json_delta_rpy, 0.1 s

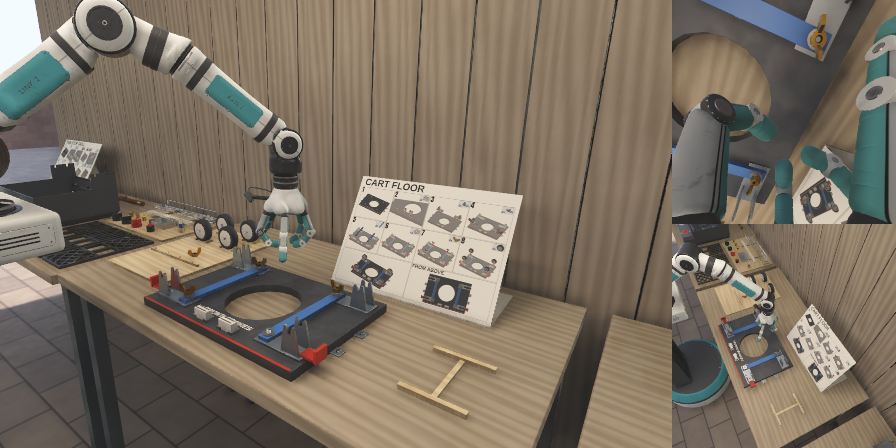R 572 -316 118, -1 2 -100, 84 -54 -2, 33, tips 0 -25 132, 109 -36 133, 15 20 132, -14 20 132, -112 -36 130. Base. Camera -150 -1007 464, 77 57 -28, 60 -80 1

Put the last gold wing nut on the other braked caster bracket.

{"arm": {"position": {"x": -1.0, "y": 28.7, "z": 0.3}, "rotation": {"roll": 0.0, "pitch": 0.2, "yaw": -4.4}}}
